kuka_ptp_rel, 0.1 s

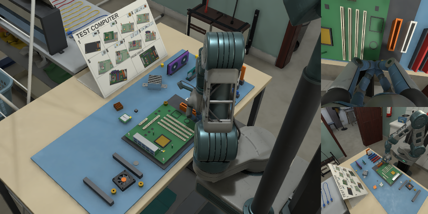R joints -67 115 11 133 0 36 78, 314 -59 68, 0 0 -100, -59 -81 0, 0, tips 0 -9 155, 8 0 156, 0 9 156, -8 0 156. Torso joints 580. Base. Camera -167 724 1070, 46 -52 -72, -75 -66 1

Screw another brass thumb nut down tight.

PTP_REL {A1 -1.85, A2 1.24, A3 0.72, A4 -1.20, A5 0.03, A6 0.50, A7 -12.43}
SET_thumb({thumb_x 0.0, thumb_y -5.5, thumb_z 4.0})
SET_index({index_x 7.5, index_y 0.0, index_z 7.5})
SET_middle({middle_x 0.0, middle_y 7.5, middle_z 7.0})
SET_ring({ring_x -7.5, ring_y 0.0, ring_z 7.5})
